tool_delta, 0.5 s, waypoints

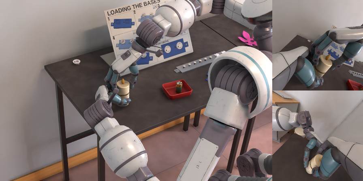R -10 1125 1481, 1 100 0, -93 1 -37, 46, tips 21 25 153, 30 91 155, 5 92 155. L -15 1179 1480, 67 49 56, 64 -1 -77, 47, tips 22 -26 153, 30 -92 155, 7 -94 154. Camera 1214, 2 61 79, 100 -4 0

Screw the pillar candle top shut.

R500501501500499601485t501507499i499494499m501495499 L499500499500500500485t503472493i499517496m500509497
